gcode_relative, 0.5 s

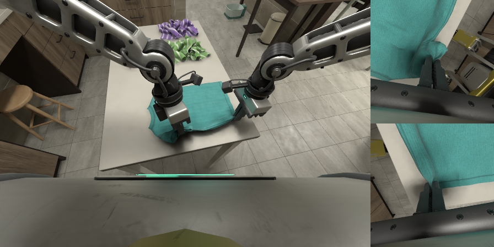R 337 -189 883, -6 6 -100, 98 20 -5, 3. L 272 16 916, -20 -17 -96, -88 -39 25, 4. Base. Head 0 62. Camera 104 0 1268, 47 0 -88, 0 -100 0

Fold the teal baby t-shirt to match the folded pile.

T1 G91 G1 X17.0 Y2.8 Z0.6 A1.5 B1.5 C-0.6 S0.0
T2 G91 G1 X54.2 Y10.5 Z3.0 A-6.0 B4.1 C-9.2 S6.0
